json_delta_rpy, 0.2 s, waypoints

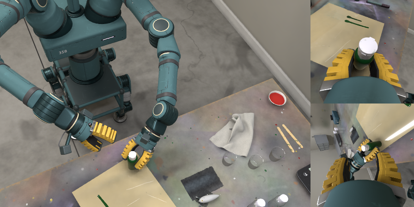R 751 -139 169, 54 59 -60, -25 -56 -79, 55. L 799 -65 46, 35 -76 -54, -91 -42 0, 31. Camera 1162 -246 1061, -45 29 -84, 45 89 8

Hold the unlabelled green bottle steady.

{"right": {"position": {"x": 0.0, "y": 0.2, "z": 0.0}, "grip": 0.62}, "left": {"position": {"x": 0.3, "y": -0.1, "z": 0.3}, "grip": 0.82}}
